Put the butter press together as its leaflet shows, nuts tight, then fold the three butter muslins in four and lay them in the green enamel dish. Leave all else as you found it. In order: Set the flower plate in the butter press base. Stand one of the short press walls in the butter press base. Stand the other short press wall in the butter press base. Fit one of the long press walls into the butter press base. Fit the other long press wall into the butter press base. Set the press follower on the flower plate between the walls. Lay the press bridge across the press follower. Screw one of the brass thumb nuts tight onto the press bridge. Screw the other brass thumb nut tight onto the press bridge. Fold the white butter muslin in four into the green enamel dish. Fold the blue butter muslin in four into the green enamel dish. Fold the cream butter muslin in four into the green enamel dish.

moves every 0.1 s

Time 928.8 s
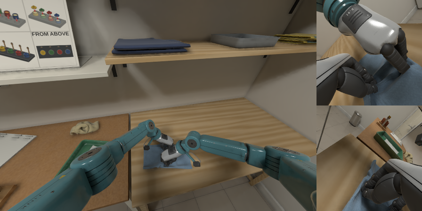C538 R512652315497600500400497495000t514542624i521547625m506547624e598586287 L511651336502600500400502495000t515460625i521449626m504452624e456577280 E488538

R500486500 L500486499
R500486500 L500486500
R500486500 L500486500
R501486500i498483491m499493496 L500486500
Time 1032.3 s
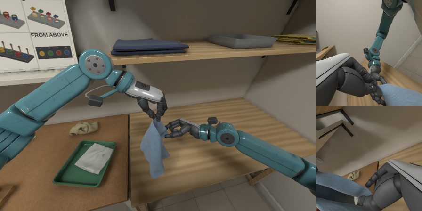C538 R507591321406522473478524595013t515527624i515567625m506543575e616582267 L498562314521598501402521498000t512459625i521450626m504450625e409550283 E488538

hold
hold
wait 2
Rt500504500i500497500
Rt500506500i500495500
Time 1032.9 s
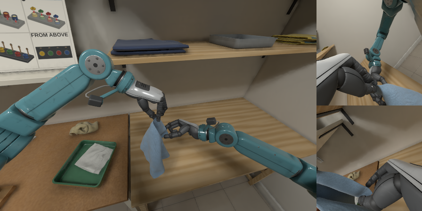C538 R507591321406522473478524595013t515527624i515566625m506543575e616583267 L498562314521598501402521498000t512459625i521450626m504450625e409550283 E488538

Rt500506500
Rt500505500i500495500
Rt500505500i501495500
Rt500504500i501495500
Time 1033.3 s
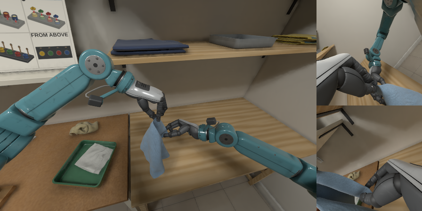C538 R507591321406522473478524595003t515534625i516560626m506543575e616583267 L498562314521598501402521498000t512459625i521450626m504450625e409550283 E488538

Rt500505500i501495500
Rt500505500i500495500
Rt500505500i500495500
Rt500505500i501495500
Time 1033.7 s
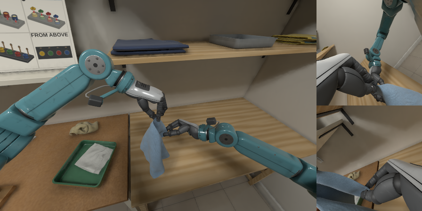C538 R507591321406522473478524595000t515539625i516555626m506543575e616583267 L498562314521598501402521498000t512459625i521450626m504450625e409550283 E488538

Rt500506500i501494499
Rt500507499i501493498
Rt500506499i501495499
Rt501515494i503484494m500500498
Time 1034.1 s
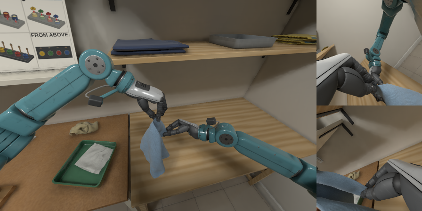C538 R507591321406522473478524595000t515540626i516555627m506543575e616583267 L498562314521598501402521498000t512459625i521450626m504450625e409550283 E488538

Rt503525488i505473488m500500497
Rt503533483i506466482m500500497
Rm500500497
Rm500500497
Rm500500497
Rm500500497
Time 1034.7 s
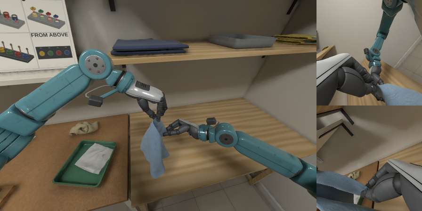C538 R507591321406522473478524595000t516540625i516554626m506543569e616583267 L498562314521598501402521498000t512459625i521450626m504450625e409550283 E488538

Rm500500497
Rm500500497
Rm500500497
Rm500500497
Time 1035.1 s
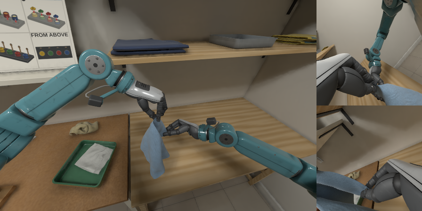C538 R507591321406522473478524595000t516540625i516554626m506543565e616583267 L498562314521598501402521498000t512459625i521450626m504450625e409550283 E488538

Rm500501498
hold
Rm500501499
Rm500501499
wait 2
R501499500501500499500 L499500501501500500500
R502498501502500498500 L498500501503501500500
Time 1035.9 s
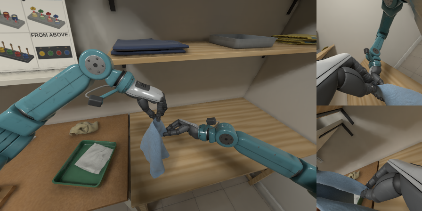C538 R507591321407523473478523595000t516540625i516554626m506545563e616583267 L498562314521598501402521498000t512459625i521450626m504450625e409550283 E488538

R503497502503500496500 L497501502504502500500
R504496503503500495500 L496501502505502499500
R505495504505500494500 L495502503507502499500
R506495504506500492500 L495502504508503499500
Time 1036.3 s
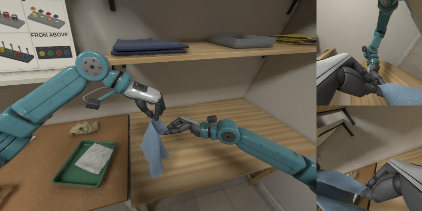C538 R509590322408531474480520596000t516540625i516554626m506545563e617581268 L496563316522597508402522503000t512459625i521450626m504450625e407551282 E488538

R506494504506499491500 L495502505509503499500
R506493505506499491500 L494503505509503499500
R506493505507500491500 L494504505509504499500
R506492505507500491500 L494504505510504499500
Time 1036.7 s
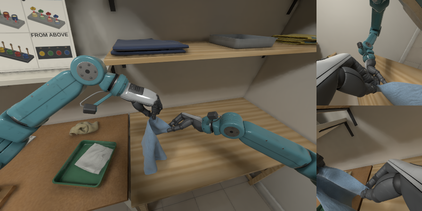C538 R512588324414545477481513597000t516540625i516554626m506545563e618577271 L494564318524595520403522510000t512459625i521450626m504450625e405554281 E488538

R506492504507500490500 L495504505510504499500
R506492504507499490500 L495505505510504499500
R505492504507499491500 L495505505509503499500
R505492504507500491500 L496505506509503499500
